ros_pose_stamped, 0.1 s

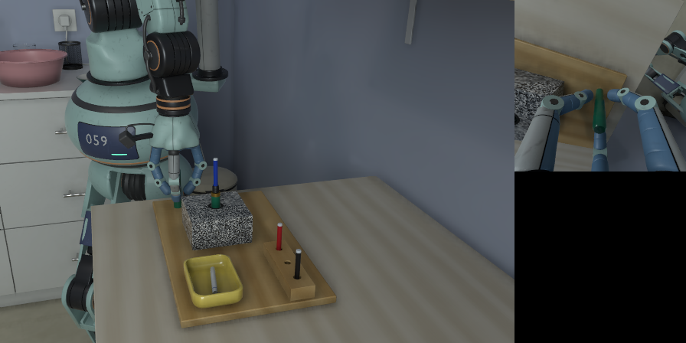R 294 256 47, -1 0 -100, -96 -27 1, 26, tips 0 -21 147, 18 11 147, -18 10 146. Base. Camera 1126 563 446, -91 -17 -38, -19 98 2
pose: {position: {x: 0.2942, y: 0.2564, z: 0.0471}, orientation: {x: 0.797, y: -0.605, z: -0.002, w: 0.002}}
gripper: {position: 0.0259}
thumb: {thumb_x: 0.0000, thumb_y: -0.0206, thumb_z: 0.1467}
index: {index_x: 0.0182, index_y: 0.0106, index_z: 0.1469}
middle: {middle_x: -0.0183, middle_y: 0.0105, middle_z: 0.1463}
base: {forward: 0.0000, left: 0.0000, turn_left: 0.000}

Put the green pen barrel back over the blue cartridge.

pose: {position: {x: 0.2948, y: 0.2556, z: 0.0461}, orientation: {x: 0.796, y: -0.605, z: -0.001, w: 0.001}}
gripper: {position: 0.0163}
thumb: {thumb_x: 0.0000, thumb_y: -0.0156, thumb_z: 0.1467}
index: {index_x: 0.0141, index_y: 0.0081, index_z: 0.1468}
middle: {middle_x: -0.0149, middle_y: 0.0088, middle_z: 0.1463}
